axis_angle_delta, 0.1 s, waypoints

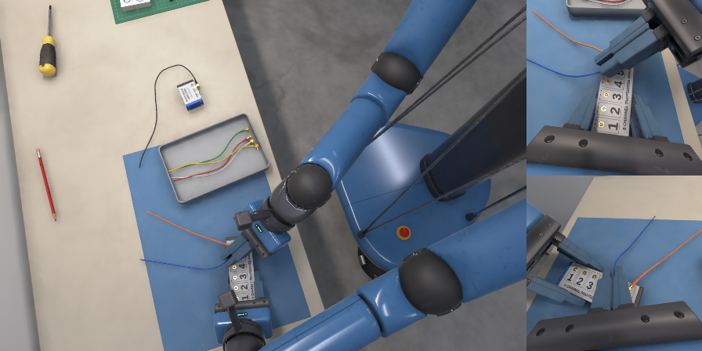R 632 123 42, 74 26 -61, 33 -94 0, 5. L 625 174 22, -13 -69 -71, -98 19 0, 50. Camera 588 222 840, -8 -29 -96, -96 29 -1

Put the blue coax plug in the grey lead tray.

right position: 0.1 0.0 1.9; rotation: 0.80 0.10 -0.59 0.5; gripper: 0.0
left position: 0.0 0.0 -0.4; rotation: 0.98 -0.09 0.19 0.6; gripper: 4.0
